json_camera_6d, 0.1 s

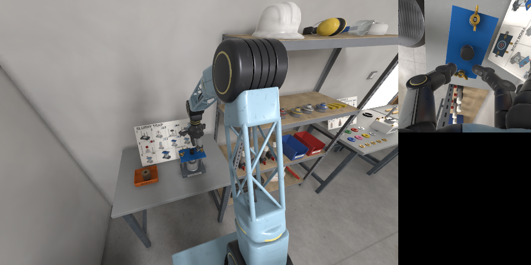R -23 86 911, -1 79 62, -45 -55 70, 30, tips 0 -28 176, 30 124 157, 0 26 178, -30 125 157. Camera 1657, 0 -79 -61
{"arm": {"position": [-0.023, 0.086, 0.911], "rotation": [-0.893, 0.273, -0.357, -0.449, -0.553, 0.702], "gripper": 0.030, "thumb": [0.000, -0.028, 0.176], "index": [0.030, 0.124, 0.157], "middle": [0.000, 0.026, 0.178], "ring": [-0.030, 0.125, 0.157]}}

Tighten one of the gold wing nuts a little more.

{"arm": {"position": [0.000, 0.084, 0.918], "rotation": [-0.778, 0.388, -0.493, -0.628, -0.479, 0.614], "gripper": 0.030, "thumb": [0.000, -0.028, 0.176], "index": [0.030, 0.124, 0.157], "middle": [0.000, 0.026, 0.178], "ring": [-0.030, 0.125, 0.157]}}
